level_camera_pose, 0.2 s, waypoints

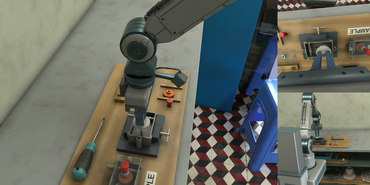R 0 527 493, 0 100 0, -20 0 -98, 12. Camera 1438, -1 67 74, 100 1 0
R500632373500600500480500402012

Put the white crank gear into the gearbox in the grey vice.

R500633373500600500480500402000
